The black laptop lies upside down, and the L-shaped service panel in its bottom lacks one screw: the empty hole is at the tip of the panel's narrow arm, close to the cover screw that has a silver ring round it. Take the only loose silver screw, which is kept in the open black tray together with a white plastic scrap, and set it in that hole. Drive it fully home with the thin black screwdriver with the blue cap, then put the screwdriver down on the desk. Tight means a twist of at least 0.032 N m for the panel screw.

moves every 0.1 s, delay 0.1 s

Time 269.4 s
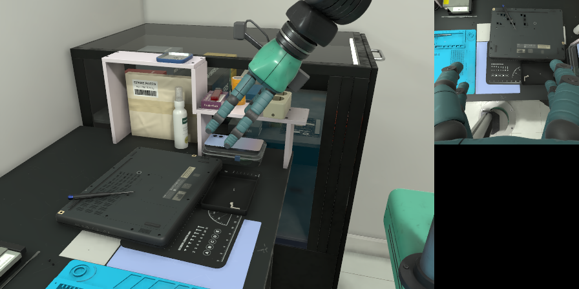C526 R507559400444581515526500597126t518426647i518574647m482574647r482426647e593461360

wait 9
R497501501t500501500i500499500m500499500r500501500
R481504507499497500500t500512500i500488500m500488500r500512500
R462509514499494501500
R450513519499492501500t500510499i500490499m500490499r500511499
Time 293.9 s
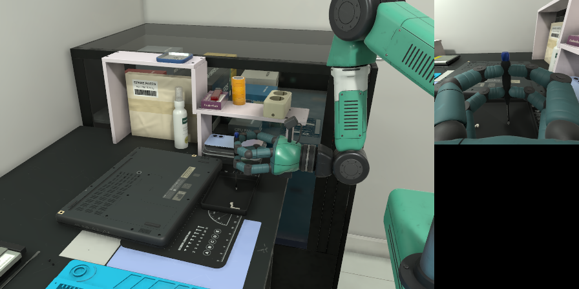C526 R509595439403500525525500597005t518489629i518510630m482511630r482489629e567520428

hold
hold
hold
hold
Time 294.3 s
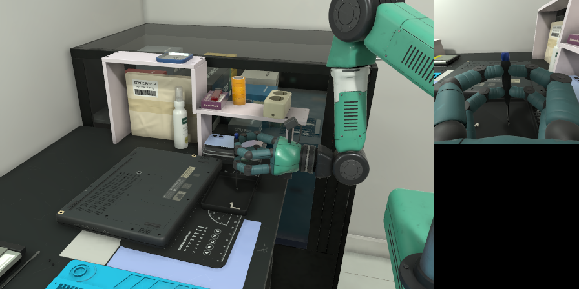C526 R509595439403500525525500597005t518489629i518510630m482511630r482489629e567520428

hold
hold
hold
hold
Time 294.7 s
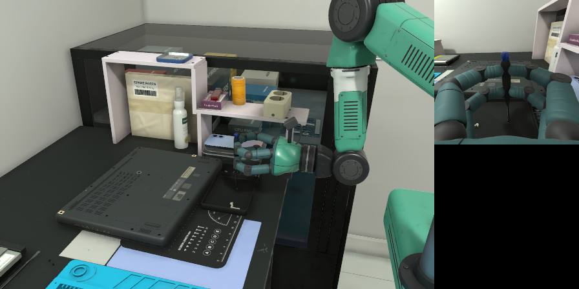C526 R509595439403500525525500597005t518489629i518510630m482511630r482489629e567520428

hold
hold
hold
hold
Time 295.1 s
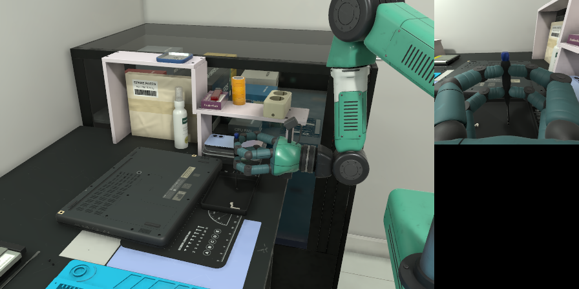C526 R509595439403500525525500597005t518489629i518510630m482511630r482489629e567520428

hold
hold
hold
hold
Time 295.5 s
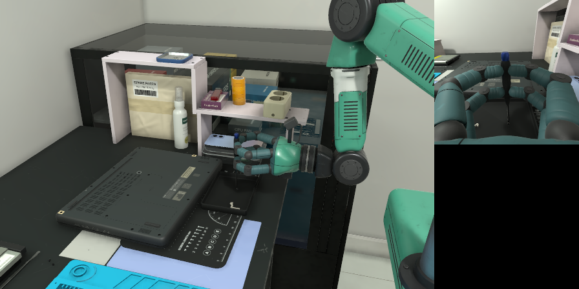C526 R509595439403500525525500597005t518489629i518510630m482511630r482489629e567520428

hold
hold
Ri499481486m499480485r499520487
hold
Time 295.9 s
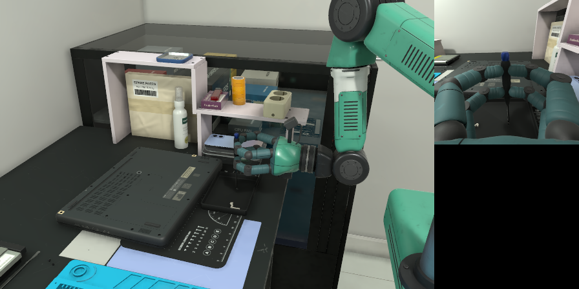C526 R509595439403500525525500597005t518489629i518510630m482511630r482489629e567520428

hold
hold
hold
hold
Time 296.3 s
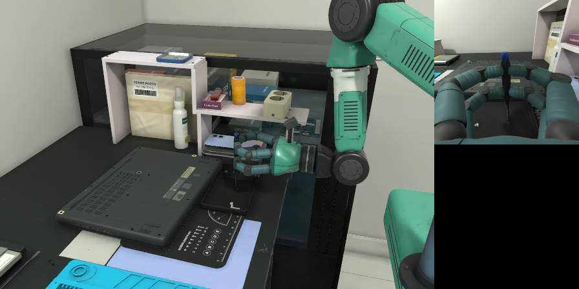C526 R509595439403500525525500597005t518489630i518510630m482511630r482489629e567520428

hold
hold
hold
hold
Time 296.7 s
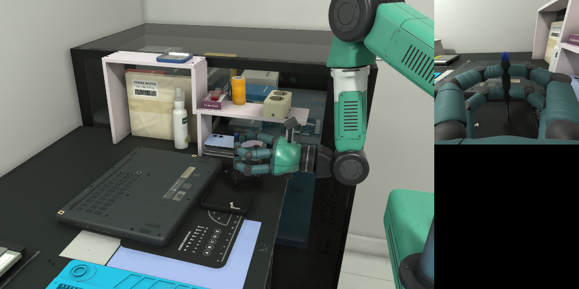C526 R509595439403500525525500597005t518489630i518510630m482511630r482489630e567520428

hold
hold
hold
hold
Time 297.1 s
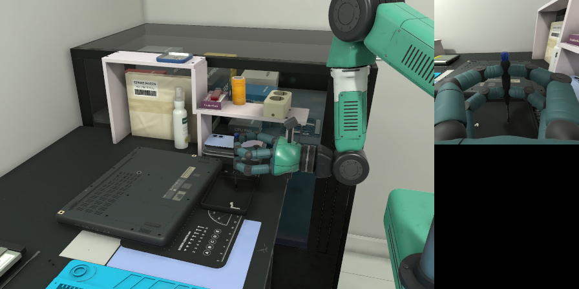C526 R509595439403500525525500597005t518489630i518510630m482510630r482489630e567520428

hold
hold
hold
hold
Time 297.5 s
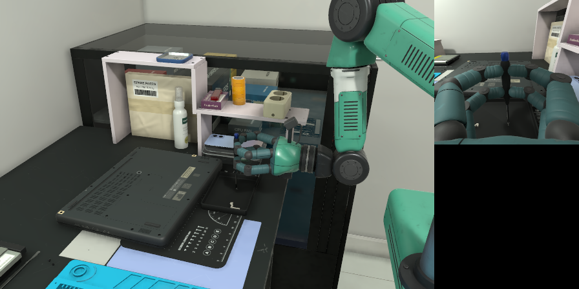C526 R509595439403500525525500597005t518489630i518510630m482510630r482489630e567520428

hold
hold
R500499500
hold
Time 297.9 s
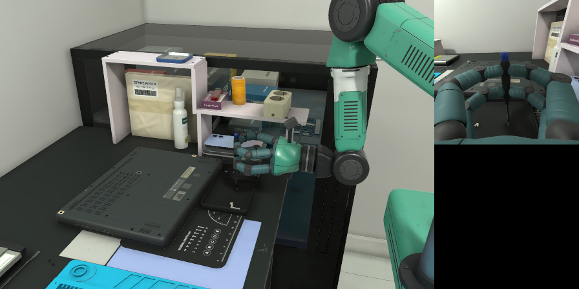C526 R509595439403500525525500597005t518489630i518510630m482510629r482489630e567520428

R501499500
R502499500
hold
R502499499
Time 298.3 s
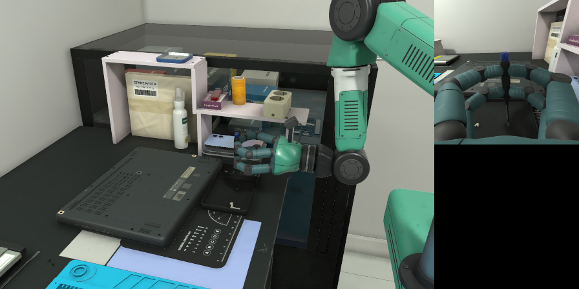C526 R509595439403500525525500597005t518489630i518510630m482510629r482489630e567519428

Ri499481487m499481487r499521486
R502499499
hold
hold
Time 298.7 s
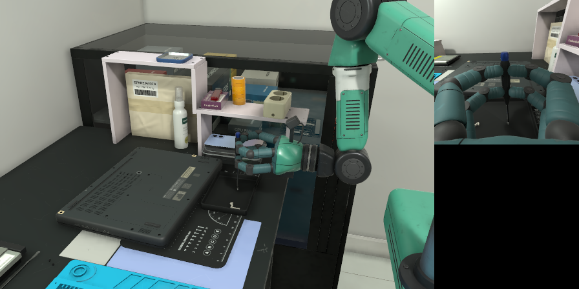C526 R510595439403500525525500597005t518489630i518510630m482510629r482489630e568519429

hold
R500501500
hold
hold
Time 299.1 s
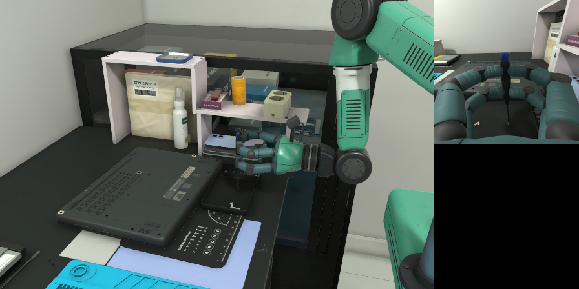C526 R510595439403500525525500597005t518489630i518510630m482510629r482489630e568519429

hold
Rt501511493i499482487m499481487r499521485
hold
hold
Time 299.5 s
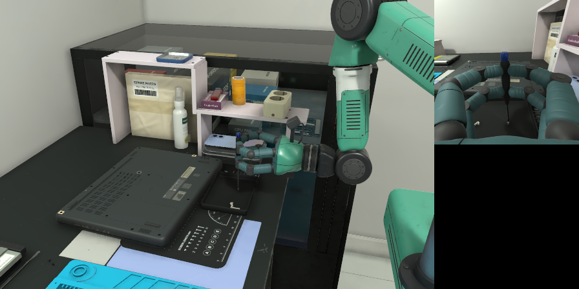C526 R510595439403500525525500597005t519489630i518510630m482510629r482489630e568519429

hold
hold
hold
hold
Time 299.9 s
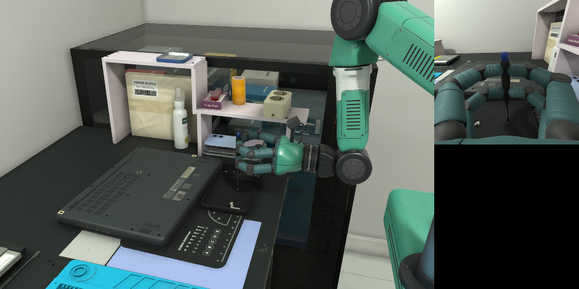C526 R510595439403500525525500597005t519488630i518510630m482510629r482489630e568519429

hold
hold
hold
hold
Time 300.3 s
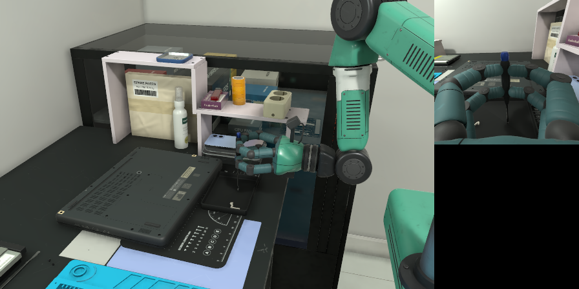C526 R510595439403500525525500597005t519488630i518510630m482510629r482489630e568519429

hold
hold
hold
hold
